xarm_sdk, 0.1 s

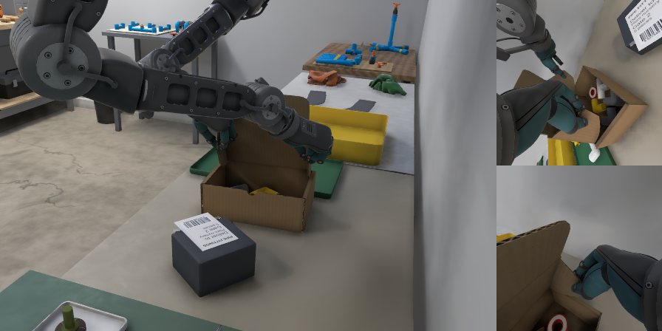R 94 145 963, -24 49 -84, 84 54 7, 0, tips 17 38 124, 27 51 125, 8 49 124, -10 43 56. L -102 77 964, -16 53 -83, -97 -25 3, 0, tips 19 -37 124, 26 -51 124, 6 -48 121, -10 -44 56. Base. Camera 492 -668 1330, -52 75 -40, 81 58 4
right.set_servo_cartesian([94.3, 145.4, 962.5, 175.0, -32.9, 125.5])
right.set_gripper_position(0)
right.move_thumb(16.9, 37.5, 123.8)
right.move_index(26.5, 50.8, 125.4)
right.move_middle(8.0, 48.9, 124.0)
right.move_ring(-10.3, 43.2, 55.7)
left.set_servo_cartesian([-102.5, 77.3, 963.8, 177.8, 34.0, -76.9])
left.set_gripper_position(0)
left.move_thumb(19.2, -37.4, 123.9)
left.move_index(25.7, -51.2, 124.2)
left.move_middle(5.8, -47.6, 120.7)
left.move_ring(-10.0, -43.6, 55.6)
base.move(0.0, 0.0, 0.0)

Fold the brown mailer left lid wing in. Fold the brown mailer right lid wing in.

right.set_servo_cartesian([99.8, 134.1, 946.1, 170.8, -39.7, 131.1])
right.move_thumb(19.6, 66.5, 109.7)
right.move_index(18.7, 34.5, 117.5)
right.move_middle(4.7, 38.6, 117.9)
right.move_ring(-10.3, 42.4, 56.4)
left.set_servo_cartesian([-99.5, 65.3, 945.3, 175.0, 40.7, -81.7])
left.move_thumb(14.0, -64.8, 110.7)
left.move_index(20.3, -38.2, 117.9)
left.move_middle(5.5, -44.0, 118.6)
left.move_ring(-10.0, -43.2, 55.7)
